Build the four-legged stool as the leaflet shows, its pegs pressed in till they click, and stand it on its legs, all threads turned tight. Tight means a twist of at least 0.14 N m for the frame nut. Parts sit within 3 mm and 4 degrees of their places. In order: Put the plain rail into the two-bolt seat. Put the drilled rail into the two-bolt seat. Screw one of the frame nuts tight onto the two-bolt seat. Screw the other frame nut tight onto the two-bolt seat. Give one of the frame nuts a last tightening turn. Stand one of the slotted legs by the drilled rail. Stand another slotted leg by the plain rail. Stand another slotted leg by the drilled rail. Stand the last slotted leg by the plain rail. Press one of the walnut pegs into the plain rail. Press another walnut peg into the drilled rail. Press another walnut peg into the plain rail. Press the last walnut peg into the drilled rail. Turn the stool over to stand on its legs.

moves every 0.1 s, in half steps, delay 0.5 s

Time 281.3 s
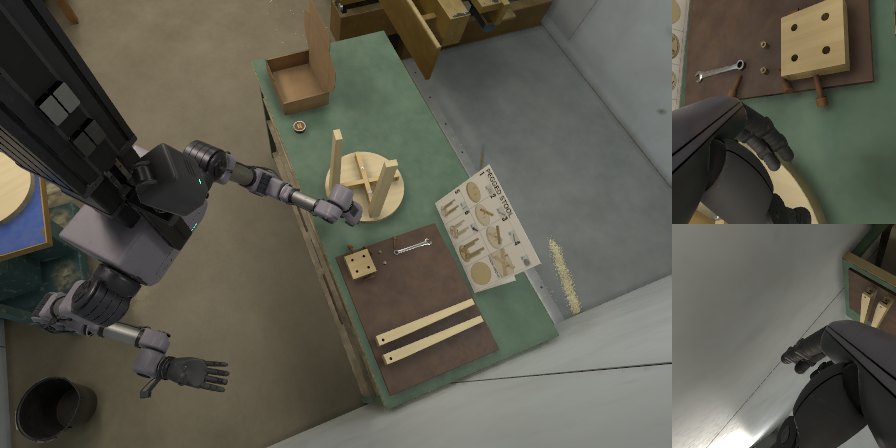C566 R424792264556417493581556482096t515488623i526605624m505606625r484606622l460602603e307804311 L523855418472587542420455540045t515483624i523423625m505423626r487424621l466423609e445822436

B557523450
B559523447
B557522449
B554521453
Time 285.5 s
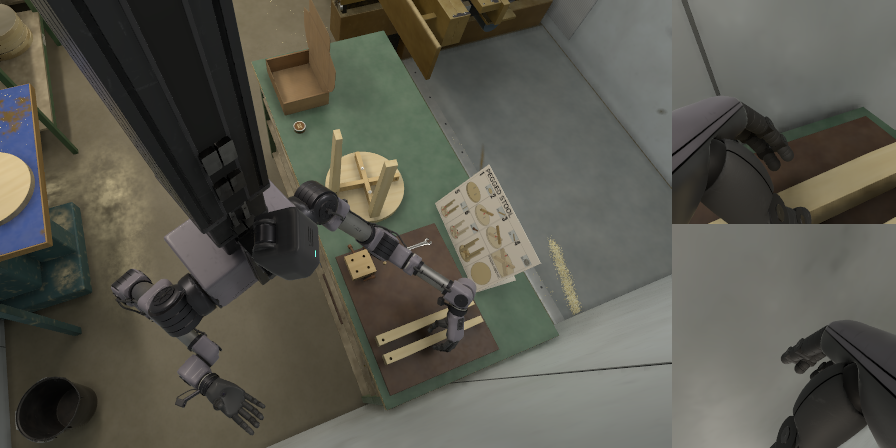C566 R449792242549417472568556453096t515488623i526605624m505606625r484606622l460602603e359804330 L607864304453587482470504595045t515483624i523423625m505423626r487424621l466423609e553810373

L500520500
L500508500
hold
hold
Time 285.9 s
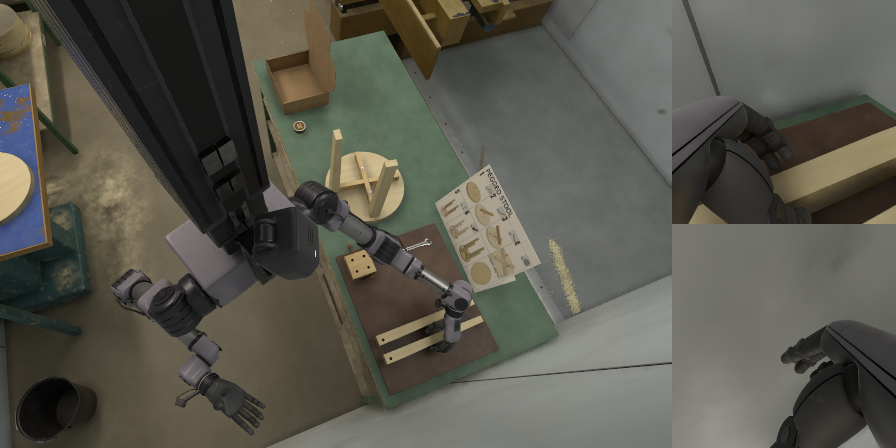C566 R449792242549417472568556453096t515488623i526605624m505606625r484606622l460602603e359804330 L607873304453586482470503595045t515483624i523423625m505423626r487424621l466423609e554809369

Lt500498500i500502500m500503500r500501501l500502500
Lt500495500i500505500m500506500r500504500l501505500
Lt500495500r500505500l501505500
Lt500495500i500505500m500506500r500505500l501505500
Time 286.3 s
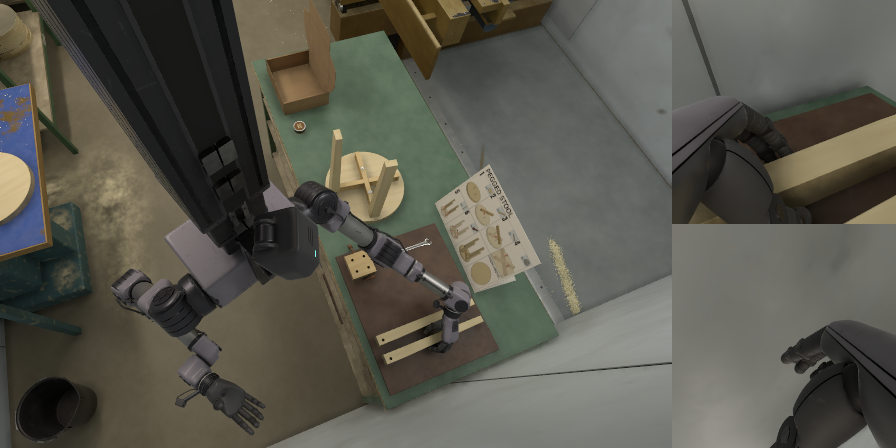C566 R449792242549417472568556453096t515488623i526605624m505606625r484606622l460602603e359804330 L607877304453586482470504595045t515483624i523423625m505423626r487424621l466423609e555808366

Lt500496500i500502500m500506500r500504500l501505500
Lt500496500i500500499m500503500r500505500l501505500
Lt500496500i500499500m500500499r500505500l501505500
Lt500495500r500505500l501505500
Lt500494499i500503500m500505499l500502500
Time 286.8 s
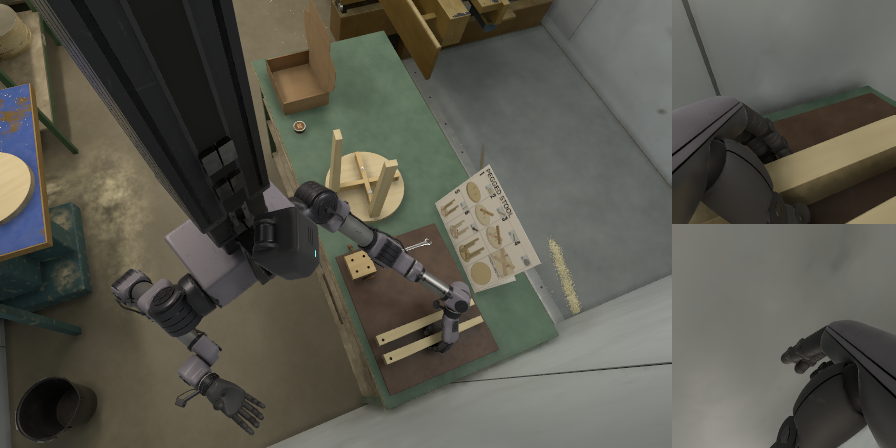C566 R449792242549417472568556453096t515488623i526605624m505606625r484606622l460602603e359804330 L607877304453587482470503595037t515479624i523427626m505428626r487427621l467427609e555808365

Lt502480494i499511498m500509498r500503499
Lt503467486i499518495m500512496r500505498
Lt504464484i499518494m500512495r500506498
Lt504464484i498519494m500514495l500501500
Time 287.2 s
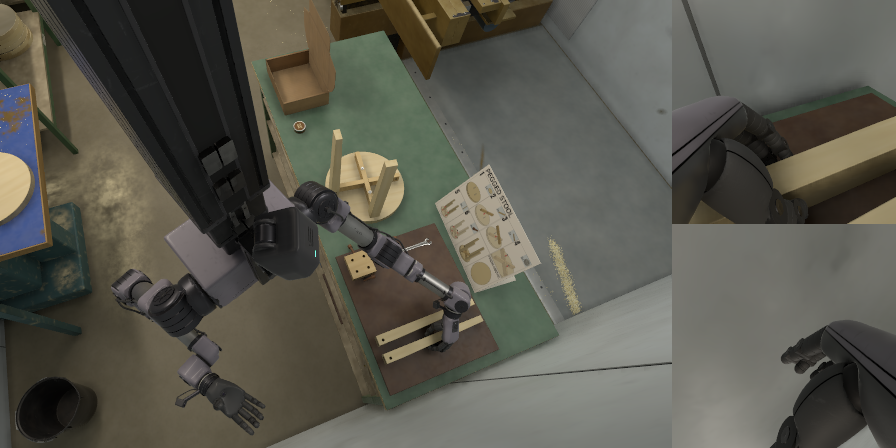C566 R449792242549417472568556453096t515488623i526605624m505606625r484606622l460602603e359804330 L607877304453587482470503595031t515475625i523428625m505431626r487433621l468433609e555808365

Lr500505499l500502500
hold
hold
L501464499
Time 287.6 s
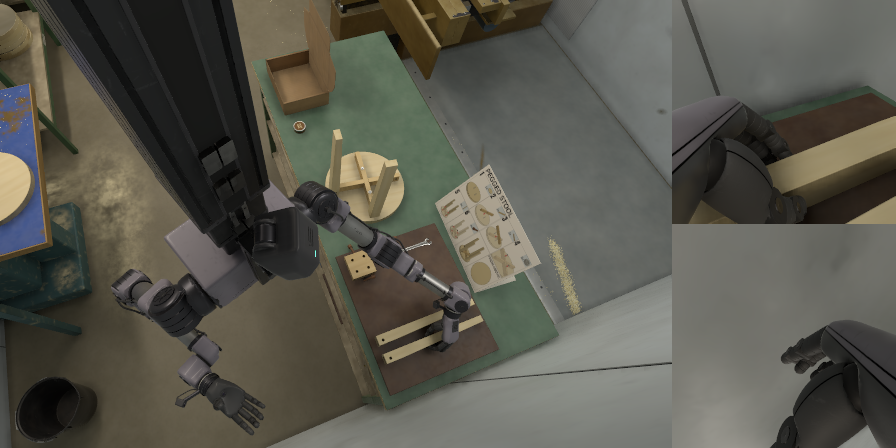C566 R449792242549417472568556453096t515488623i526605624m505606625r484606622l460602603e359804330 L607877304453587482470504595026t515473624i523430625m505432626r487434622l468435609e555808365

L501428499
L506410503500502497500
L514408506497506494500
L530404508496514487500
L545404512492520480500
L554404515490524476500
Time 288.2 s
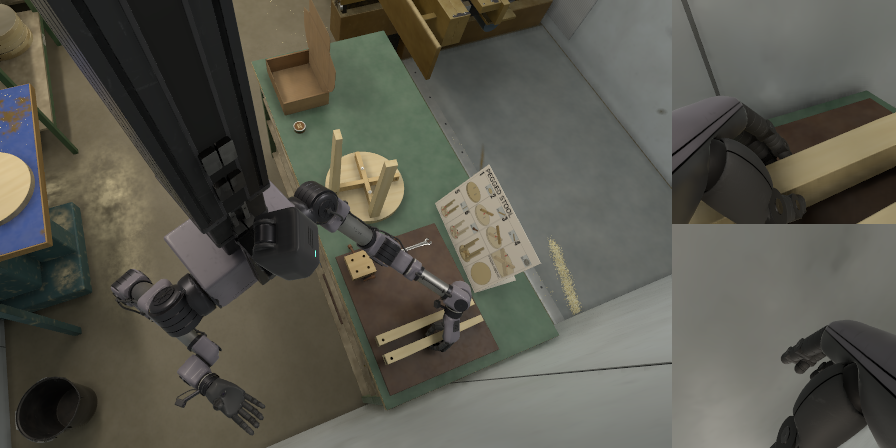C566 R449792242549417472568556453096t515488623i526605624m505606625r484606622l460602603e359804330 L607872304453587482470504595026t515472624i522431625m505432626r488434622l468436609e554809367

L551408518492524474500r500506498l500502500
L549404516491526473500
L549404516491524473500
L549406519492522474500
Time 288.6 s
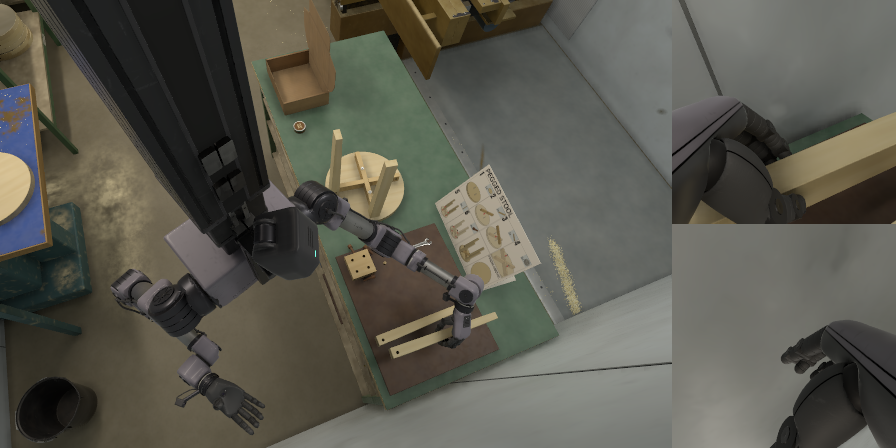C566 R449792242549417472568556453096t515488623i526605624m505606625r484606622l460602603e359804330 L611852305459590483478508597026t515472624i522431625m505432626r488434622l468436609e556808375

L548404521491524473500
L546406519492522472500
L545404520491522470500
L544402522489522472500
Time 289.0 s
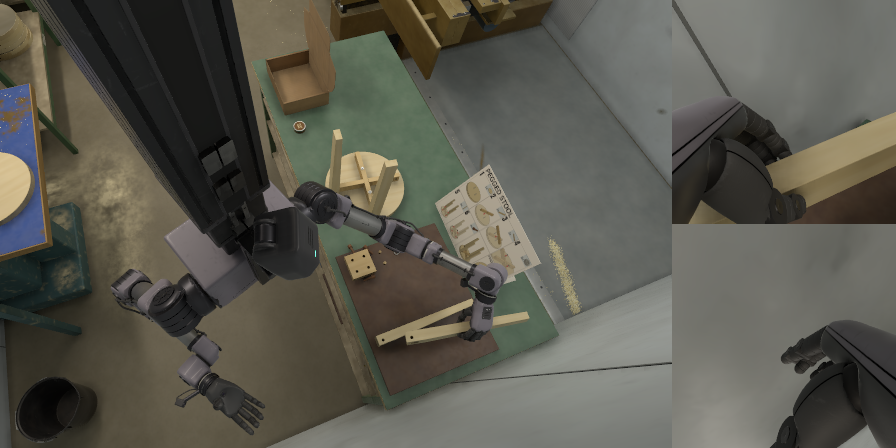C566 R449792242549417472568556453096t515488623i526605624m505606625r484606622l460602603e359804330 L623832309475595483499517599026t515472624i522431625m505432626r488434622l468436610e564799376

L544406522489520472500
L542404523489520469500
L541404525489520469500
L539404526489518469500
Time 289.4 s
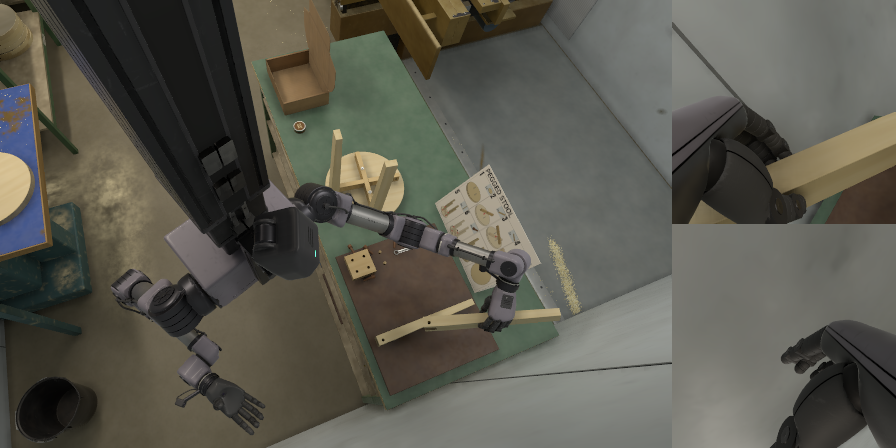C566 R449792242549417472568556453096t515488623i526605624m505606625r484606622l460602603e359804330 L634811313492598480520522596026t515472624i522431625m505432626r488434622l469437610e572788375

L538404525488516467500
L535404527486516466500
L532402527488516464500
L532402527486516463500
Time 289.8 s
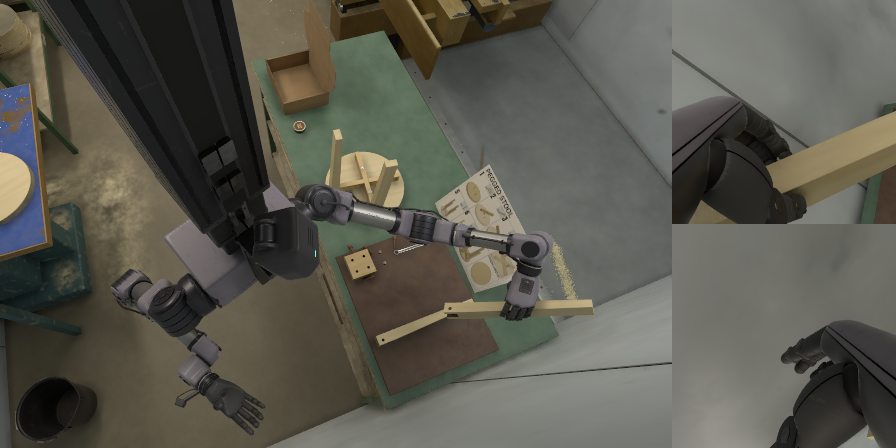C566 R449792242549417472568556453096t515488623i526605624m505606625r484606622l460602603e359804330 L644790318511595471540523589026t516472624i522431625m505432626r488434621l469437610e578775374

L529410524486514466500
L518444516492508480500
L506478506497502491500
L500498500
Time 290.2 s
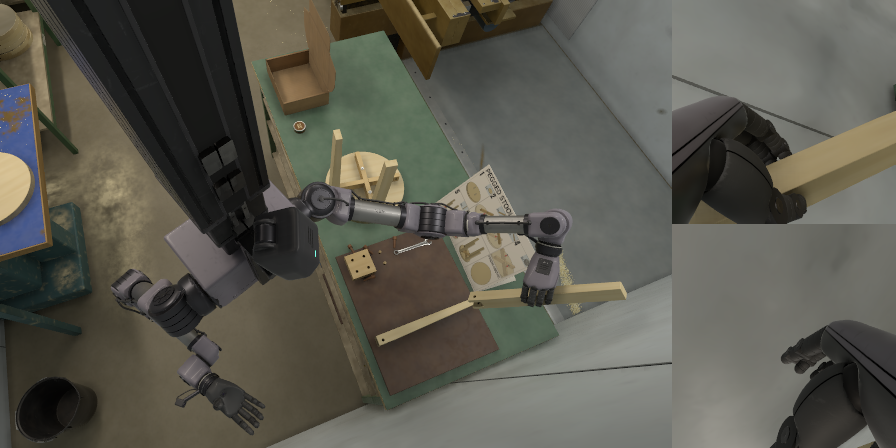C566 R449792242549417472568556453096t515488623i526605624m505606625r484606622l460602603e359804330 L653768324529587459557519580026t516472624i522431625m505433626r488434621l469437610e582761373

L500500500500500500500t502465485m500514495l499501500
Lr500505499l499501500
Ll499501500
Ll499501499 B499500501
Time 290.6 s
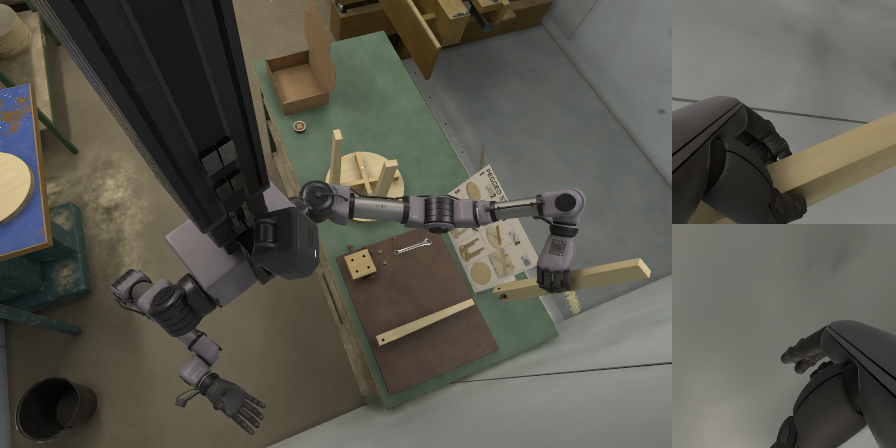C566 R449792242549417472568556453096t515488623i526605624m505606625r484606622l460602603e359804330 L658753328541576450566513574026t516472624i522431625m505433626r488435621l469437610e583747372

Ll499501499 B495502506
Lm500514494l499502500 B487505514
Ll499501500 B478508525
Li499518495l499501500 B470511536
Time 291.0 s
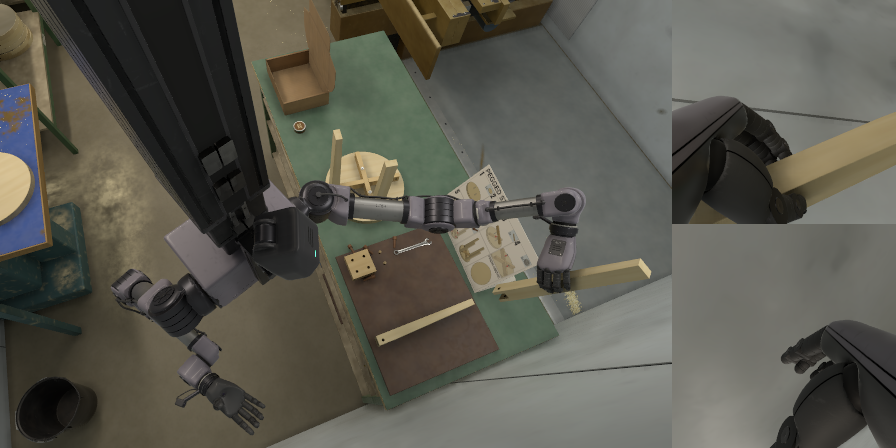C566 R449792242549417472568556453096t515488623i526605624m505606625r484606622l460602603e359804330 L658753327542576450566512574026t516472624i522431625m505433626r488434622l469437610e583748372

Ll499502500 B462514545
Ll499501500 B454516553
Ll499501500 B448518559
Ll499502500 B443519565
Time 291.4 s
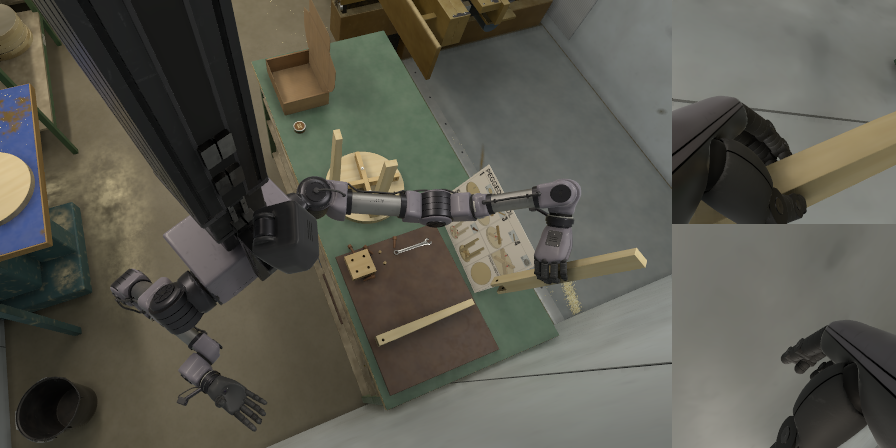C566 R451792246550417474570556455096t515488623i526605624m505606625r484606622l460602603e358804331 L657753337543576451564512576026t516472624i522431625m505433626r488434622l469437609e582748378

Ll499502500 B440520568
Ll499502500 B436521574
Lr500506498l498501500 B437521573
Ll498501500 B437520573
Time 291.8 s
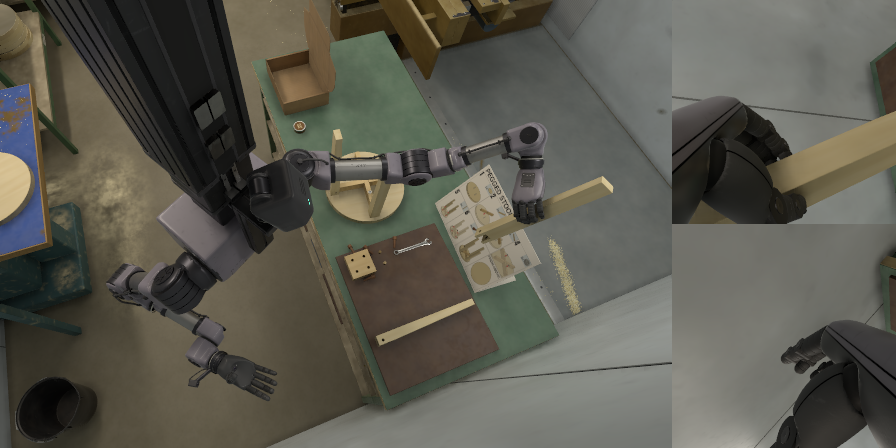C566 R458792265553417481575556465096t515488623i526605624m505606625r484606622l460602603e354805335 L649753385550576458552512584026t516472624i522431625m505433626r488434622l469437609e569748410

Lt502465485l498501500 B437520573
Ll498501500 B440520570
Ll498501500 B445519563
L503498497l498501500 B450517558
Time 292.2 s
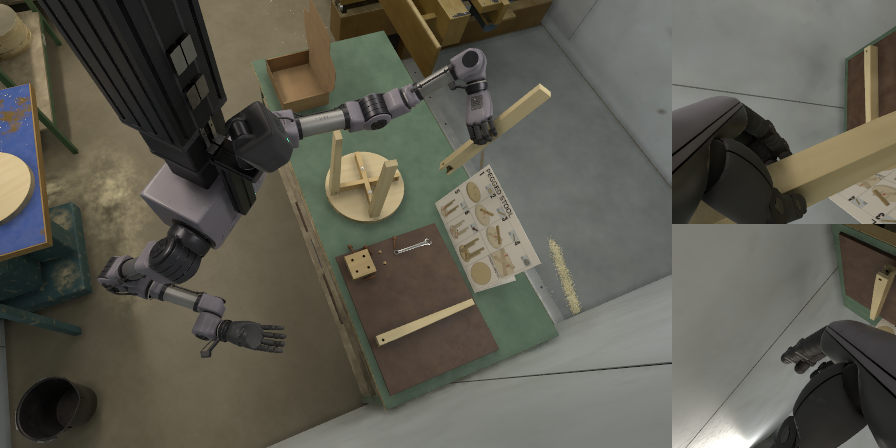C566 R462792294556417493581556483096t515488623i526605624m505606625r484606622l460602603e346805340 L623753453558576470533512594026t516472624i522431625m505433626r488435622l469437609e541748460

Ll498501499 B458514549
Ll498501499 B466512540
Lm500515494l498502500 B473510531
Lr500505499l498500500 B481507522
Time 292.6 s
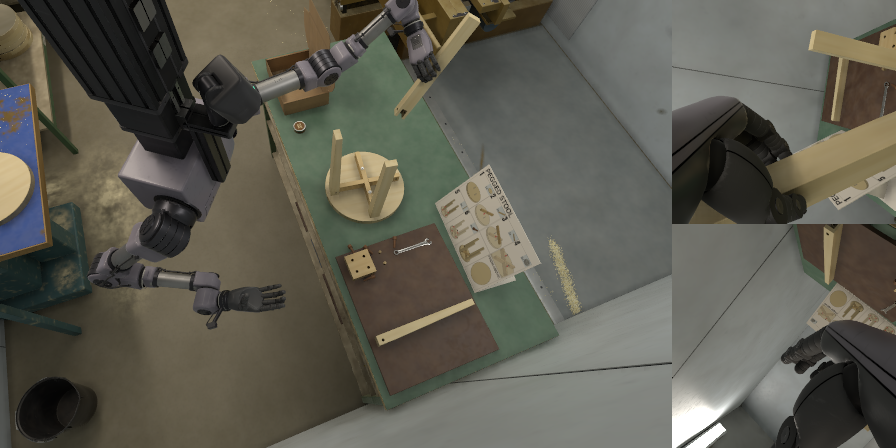C566 R461792324556417505583556500096t515488623i526605624m505606625r484606622l460602603e337805344 L583753513563576483512512599026t516472624i522431625m505433626r488435622l469437610e501748503

Ll498501500 B490504512
Ll498501500
Ll498501500
Lt501465485r500506498l498501500
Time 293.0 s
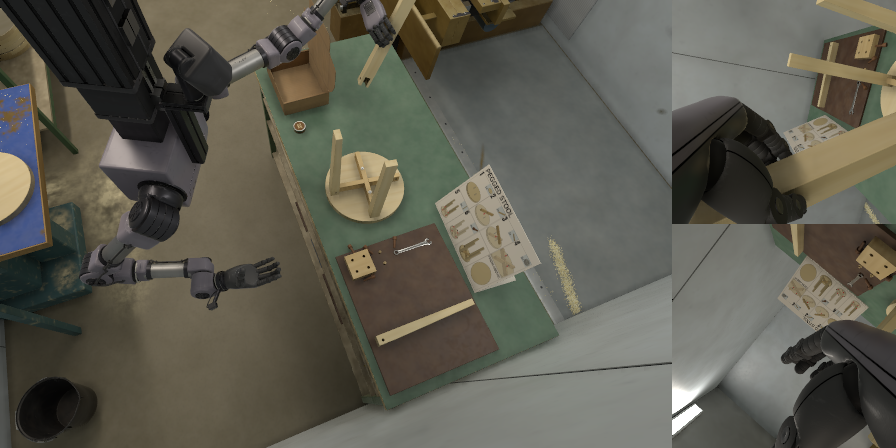C566 R456792343555417513582556512096t515488623i526605624m505606625r484606622l460602603e331805345 L550753548565576492498512599026t516472624i522431625m505433626r488435622l469437609e467748528

Ll498501500
Ll498501500
Ll498501500
Ll498502500
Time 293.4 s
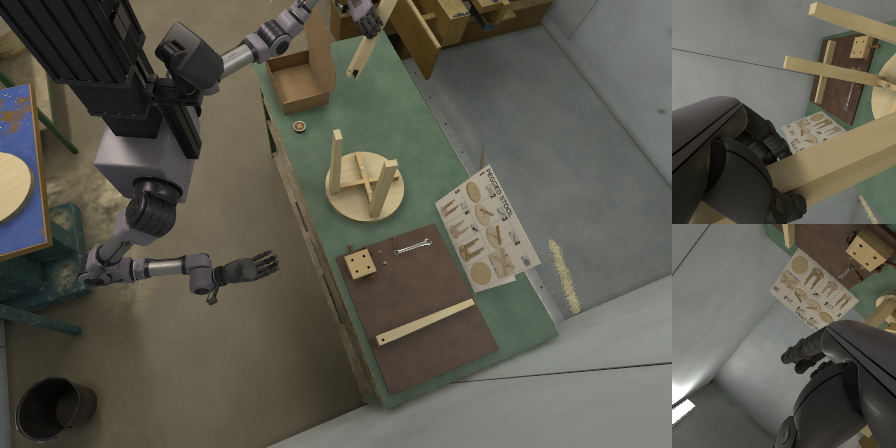C566 R455792347554417515582556515096t515488623i526605624m505606625r484606622l460602603e329804345 L542753555565576494495512599026t515472624i522431625m505433626r488435622l469437609e457748533

Ll498502500
Ll498502500
Ll498502500
L506518486503500500500l498502500
L516556459507500502500l498502499
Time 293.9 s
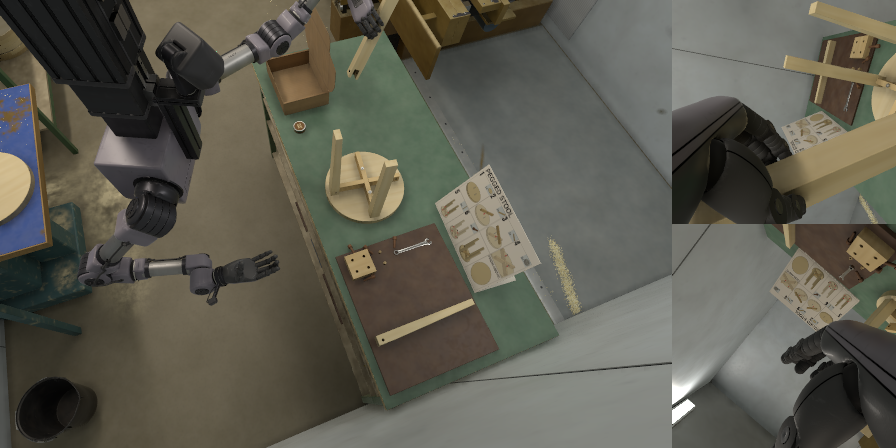C566 R455792347554417515582556515096t515488623i526605624m505606625r484606622l460602603e329804345 L542753555565576494495512599026t515473624i522431625m505433626r488435622l468437609e458748533

L522586437508498503500l498502499
L522590431510498502500l497502500
L519590431510498499500l497500500
L514586434509496494500l497500500
L510588432509494494500l497501500
L507592429507494493500l497501500
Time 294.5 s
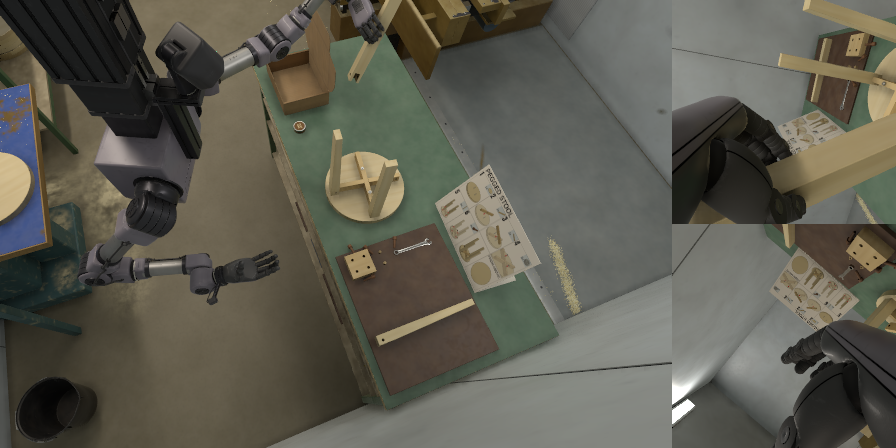C566 R455792347554417515582556515096t515488623i526605624m505606625r484606622l460602603e329804345 L544759551564576496494509599026t515473624i522431625m505433626r488435622l469437609e457755533

L505592428506494492500t503465486l497501500
L502590431506494492500l497501500
L500588431507492490500l497501500
L498590429506492489500
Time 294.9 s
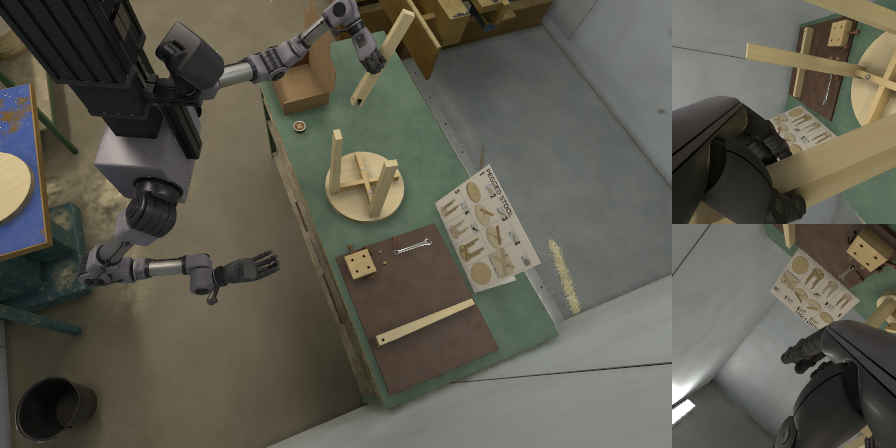C566 R455792347554417515582556515096t515488623i526605624m505606625r484606622l460602603e329804345 L548779536565576504492502600026t515473624i522431625m505433626r488435622l468436609e452777530

L497580442504494490500
L499568465503496494500
L500546483
L500518494
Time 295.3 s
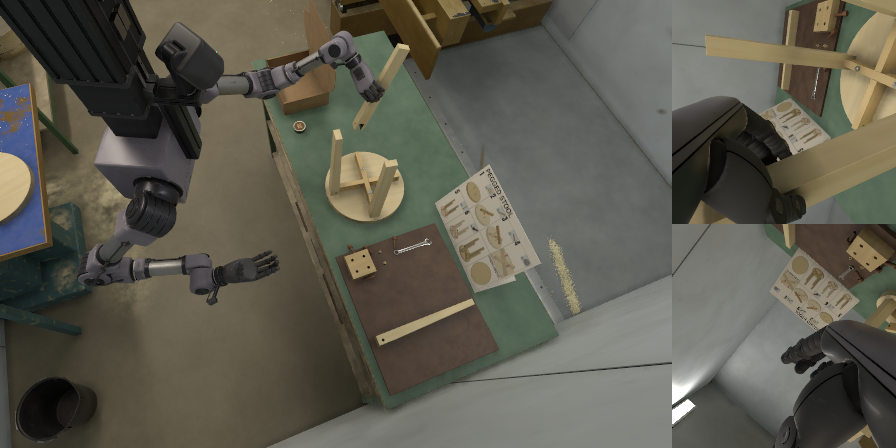C566 R455792347554417515582556515096t515488623i526605624m505606625r484606622l460602603e329804345 L549799520568572511486497599026t515473624i522431625m505433626r488435622l468436609e445795524

hold
hold
L500498500
hold
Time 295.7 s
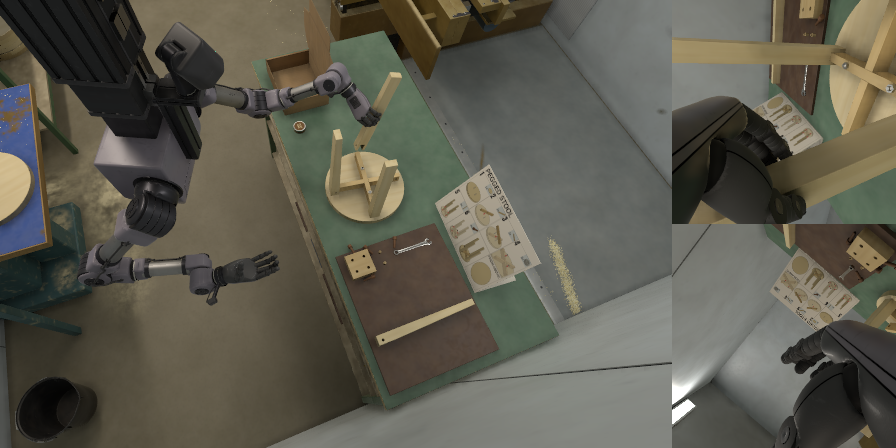C566 R455792346554417515582556515096t515488623i526605624m505606625r484606622l460602603e329804345 L549817508572567518481495598026t515473624i522431625m505433626r488435622l468436609e438809513

hold
L503498500
hold
hold
hold
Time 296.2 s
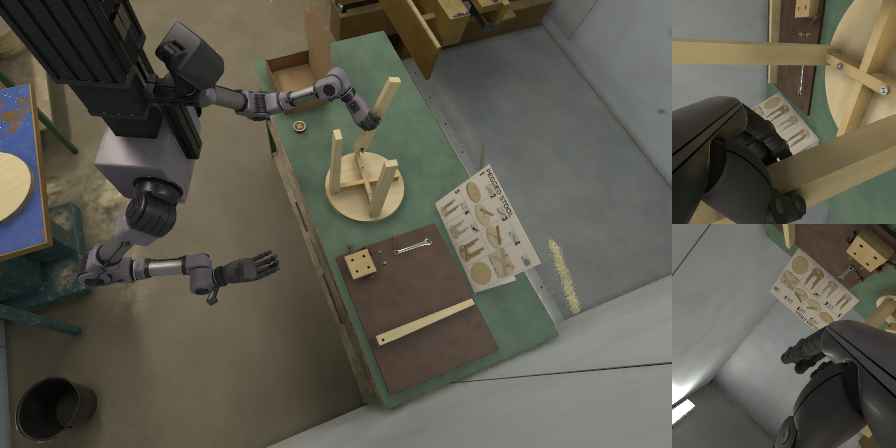C566 R455792347554417515582556515096t515488623i526605624m505606625r484606622l460602603e329804345 L549820508572567518481495598026t515473624i522431625m505433626r488435622l468436609e437810512

L501508499
L504518499501502499500
L503520497
L499514499
L493508498
L487502498
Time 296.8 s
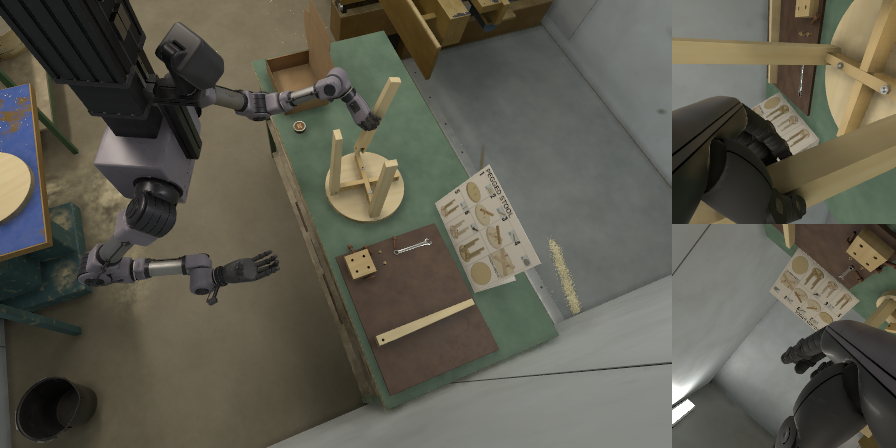C566 R455792347554417515581556515096t515488623i526605624m505606625r484606622l460602603e329804345 L550820508572567518481495598026t515473624i522431625m505433626r488435622l468436609e438810512

L479498495502500493500
L470498492504500485500
L465502492506500480500
L465502492505500479500
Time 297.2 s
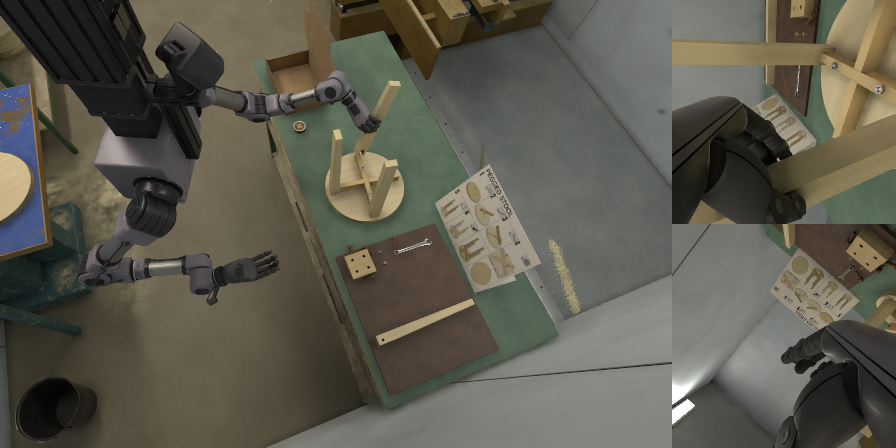C566 R455792347554417515582556515096t515488623i526605624m505606625r484606622l460602603e329804345 L550824507573567517482494598026t515473624i522431625m505433626r488435622l468436609e437811511

L469504494503502480500
L475506494503502483500
L487506496502500490500
L494508497501500496500
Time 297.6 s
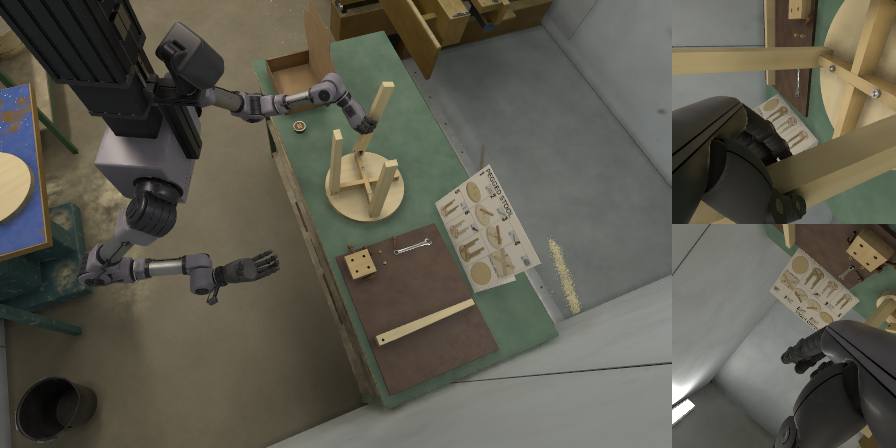C566 R455792347554417515582556515096t515488623i526605624m505606625r484606622l460602603e329804345 L546824506576562518481494598026t515473624i522431625m505433626r488435622l468436609e430814512

hold
hold
hold
L501512499
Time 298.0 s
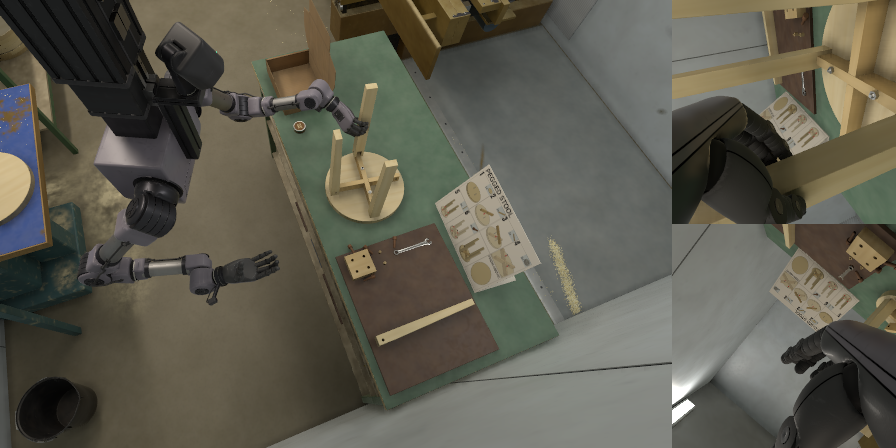C566 R455792347554417515581556515096t515488623i526605624m505606625r484606622l460602603e329804344 L539825505584550520481493598026t515473624i522431625m505433626r488435622l468436609e418818516

L503524497
L501528496
L501524496
L501516496
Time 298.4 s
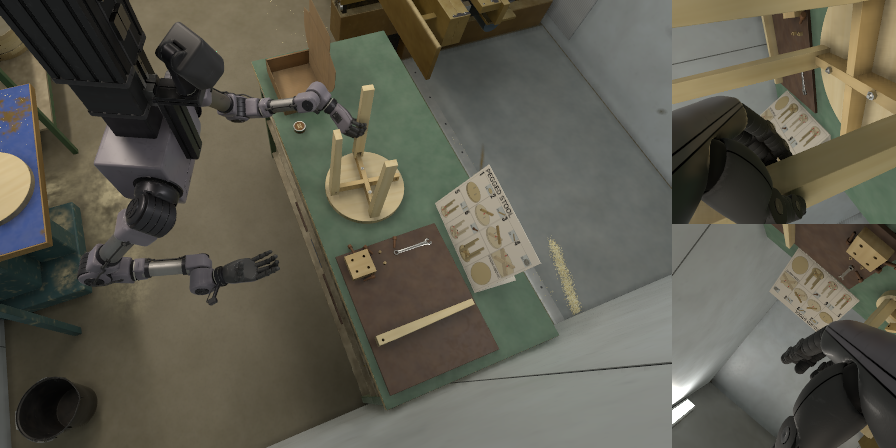C566 R455792347554417515581556515096t515488623i526605624m505606625r484606622l460602603e329804345 L538826504585548520481493598026t515473624i522431625m505433626r488435622l468436609e416818515

L500510497
L501508499
L500508500i499516495m500515493r500505498l500501500
L500504500
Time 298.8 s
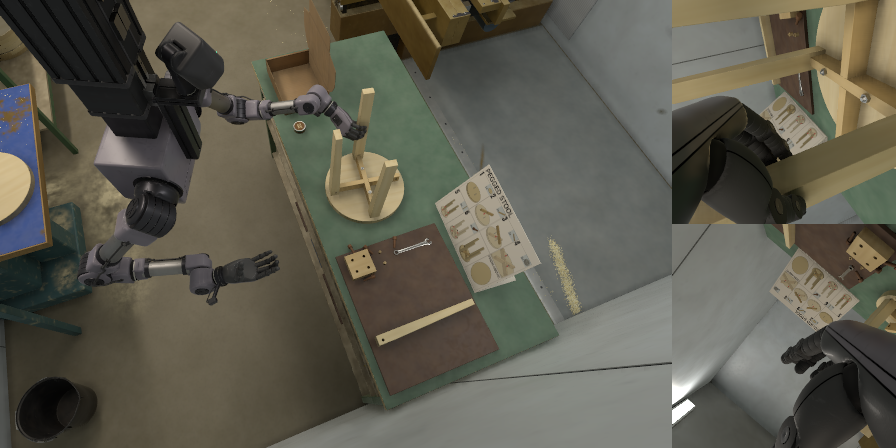C566 R455792347554417515582556515096t515488623i526605624m505606625r484606622l460602603e329804345 L539830504585548520481493598026t515473624i522431625m505433626r488435622l468436609e416820513

hold
hold
L500506500t502481495i500508498m500508497r500502499
Lt500499500i500500501m500500501r500500501l500499500
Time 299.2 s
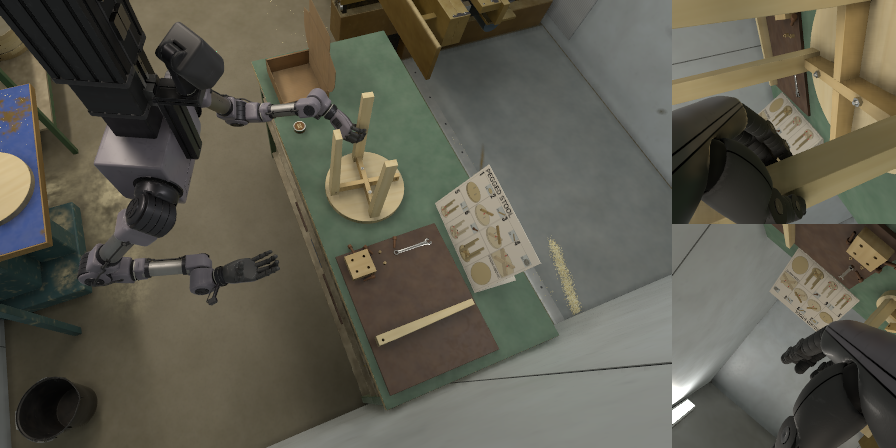C566 R455792347554417515582556515096t515488623i526605624m505606625r484606622l460602603e329804345 L539834503585548520481493598026t515473624i522431625m505433626r488435622l468436609e416820512

Lt500501500i500499500m500499500r500499500
Li500499500r500499500
Lt500500499i500499499m500499499r500499500l500498500
L500500500i500499500m500499500r500498500
Lt501503500i500495500m500495500r500495500l499495500
Lt501508500i501492500m500492500r499491500l498490500
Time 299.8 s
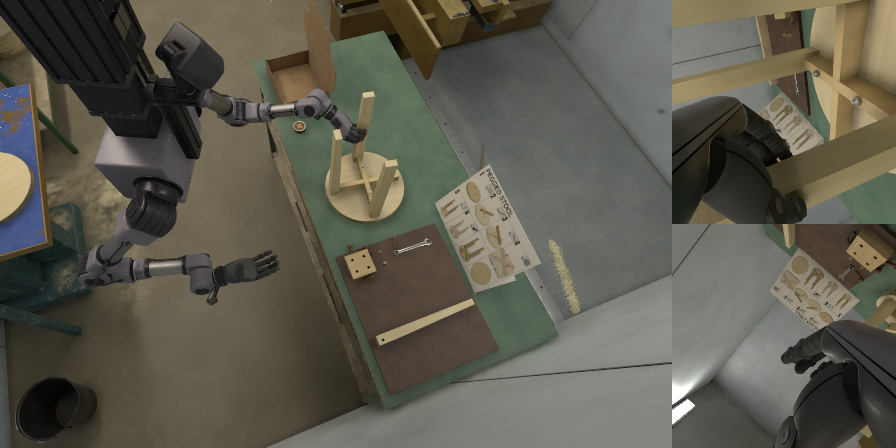C566 R455792347554417515582556515096t515488623i526605624m505606625r484606622l460602603e329804345 L539834503585548520481493598029t514475625i522431626m505432626r488434622l468436609e415820512

Lt501508500l498490500
Lt500504500
Li500500501m500499500r500498500
Lt500499500i500502500
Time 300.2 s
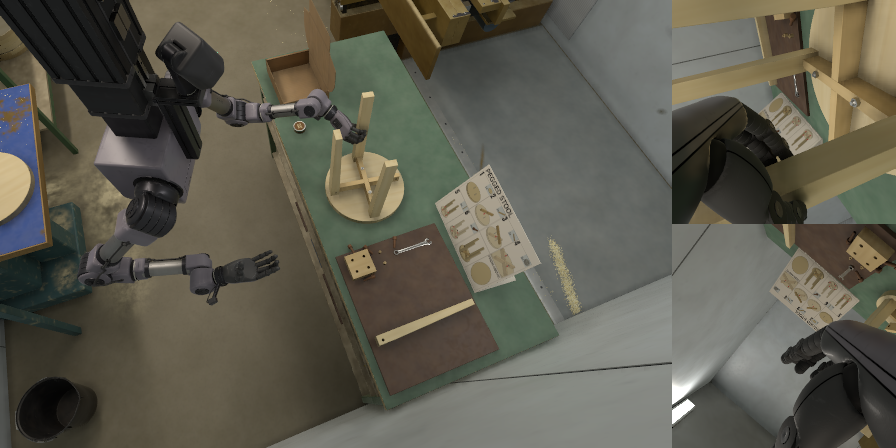C566 R455792347554417515582556515096t515488623i526605624m505606625r484606622l460602603e329804345 L539835503585548520481493598031t514477624i523429625m505431625r487432622l468434609e415821512

L487496496
L465490492
L448490489
L444488488
L459490489
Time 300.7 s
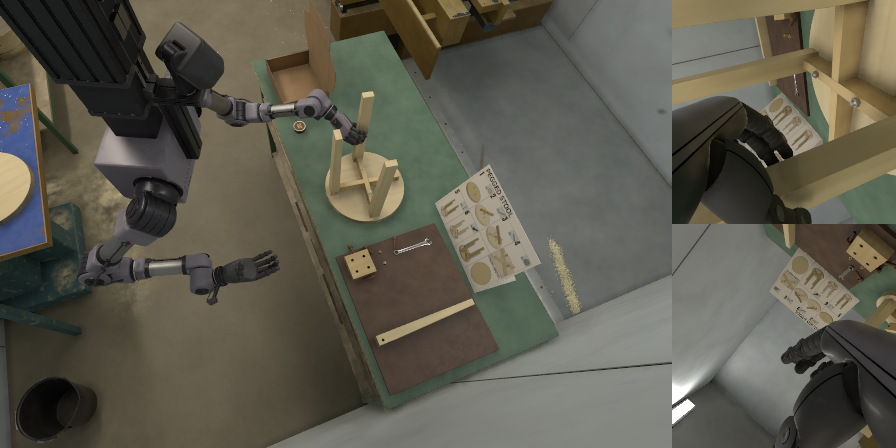C566 R455792347554417515582556515096t515488623i526605624m505606625r484606622l460602603e329804345 L539834503585548520481493598046t515484624i523422625m505423625r487424622l466423609e415820512

L480496494
hold
hold
hold
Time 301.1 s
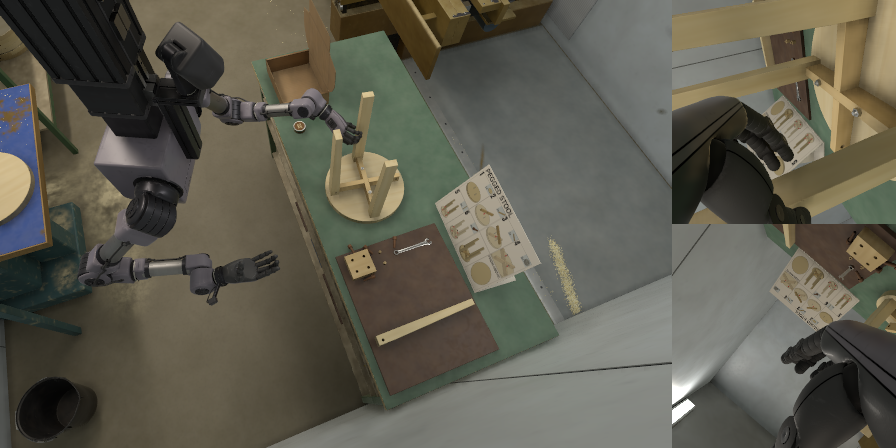C566 R455792347554417515582556515096t515488623i526605624m505606625r484606622l460602603e329804344 L532833502585548520481493598044t515483624i523424625m505423625r487423622l466423609e409821514

L497454491499500496500
L493408482499498490500
L495394480500498489500
L496396482499500487500
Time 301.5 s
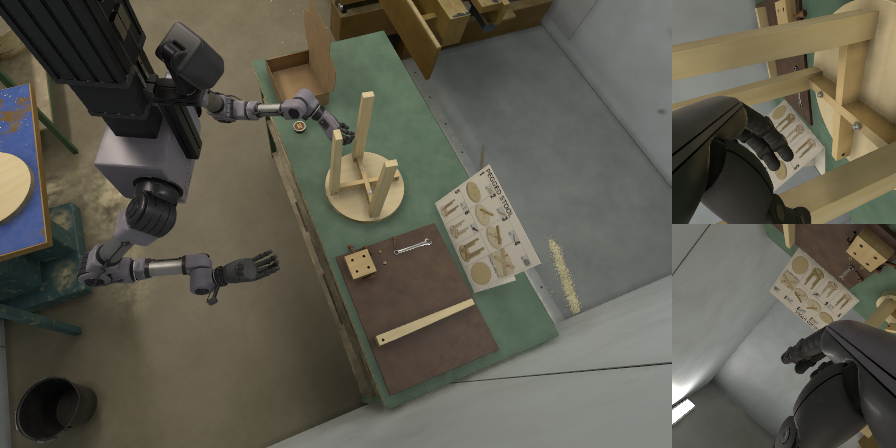C566 R455792347554417515582556515096t515488623i526605624m505606625r484606622l460602603e329804345 L526832500585548520481493598044t515483624i523424625m505423625r487423622l466423609e404821516

L499392484499498487500
L502390487499498487500
L506392486497498486500
L509392489497498486500
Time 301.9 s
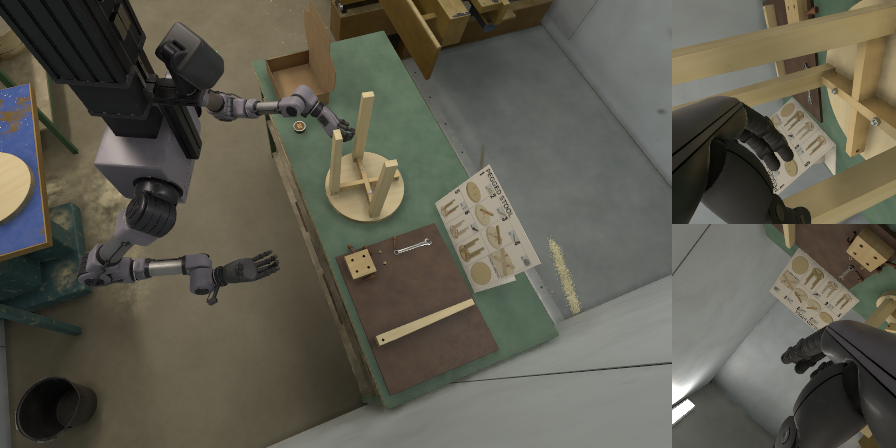C566 R455792347554417515582556515096t515488623i526605624m505606625r484606622l460602603e329804345 L526821498587545520480494598044t515483624i523424625m505423625r487423622l466423609e404820517

L511396492497498486500
L516396493496498484500
L520394495496496484500
L523396498496498484500
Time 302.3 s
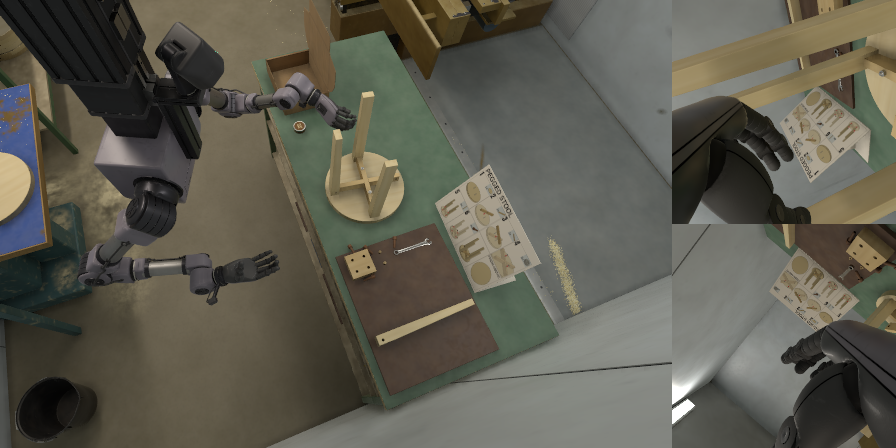C566 R455792347554417515582556515096t515488623i526605624m505606625r484606622l460602603e329804345 L525798495590537521478497598044t515483624i523424625m505423625r487423622l466423609e410818520

L524394499493498484500
L525396500493498484500
L527398499496498484500
L525396500496500484500
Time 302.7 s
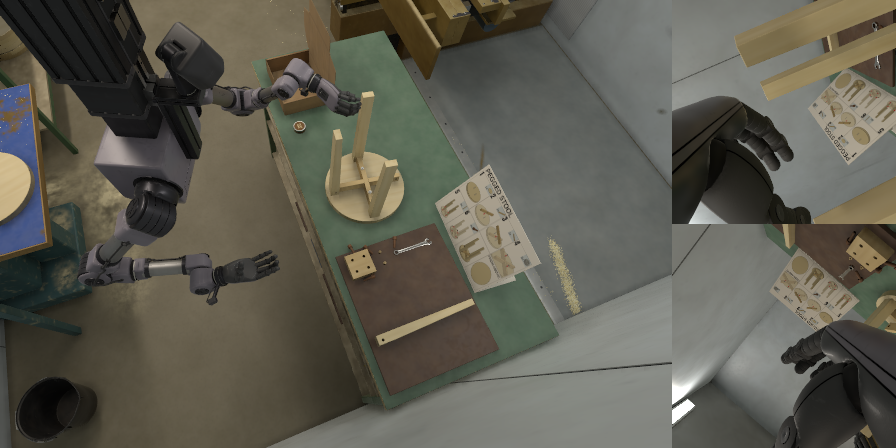C566 R455792347554417515582556515096t515488623i526605624m505606625r484606622l460602603e329804345 L528776493593529522477501597044t515483624i523424625m505423625r487423622l466423609e422814519

L525396500493500484500
L527396502493498484500
L528396500495498486500
L527396502495500486500
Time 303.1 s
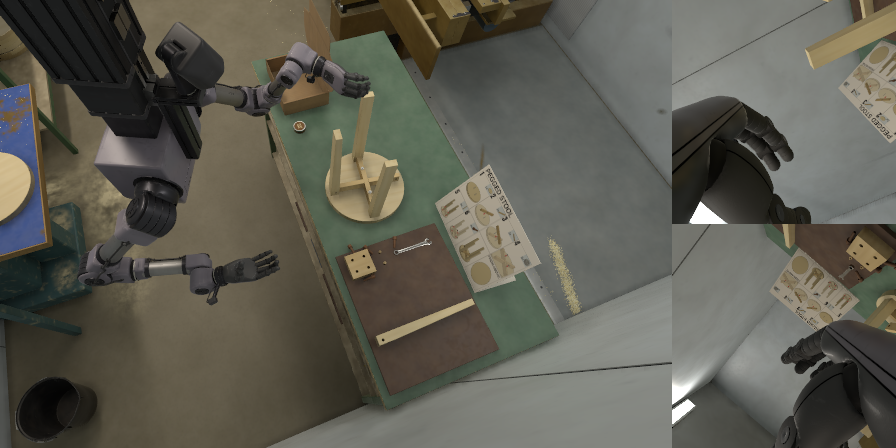C566 R455792347554417515582556515096t515488623i526605624m505606625r484606622l460602603e329804345 L533750492596518522476509597044t515483624i523424625m505423625r487423622l466423609e438807515

L525394500493500484500
L525394500493498484500
L525396500495498486500
L524398502495498486500
